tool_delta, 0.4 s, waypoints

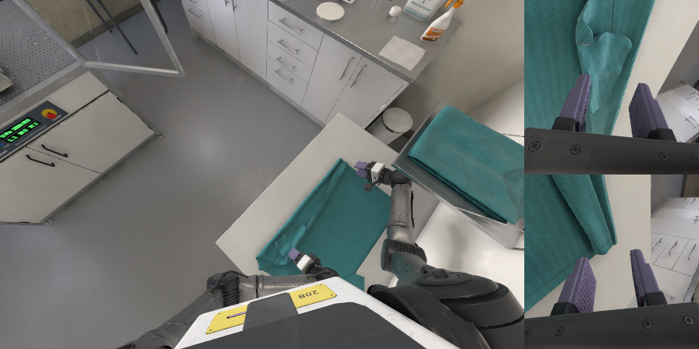R 471 798 290, -57 63 53, -46 -78 43, 41. L 141 780 -100, -38 86 35, -62 -52 59, 45. Base. Head -14 72. Camera 887, 0 95 31, 100 0 0

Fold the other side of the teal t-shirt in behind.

R508503503500502496500 L504508505500501496502 B500500500 E500554
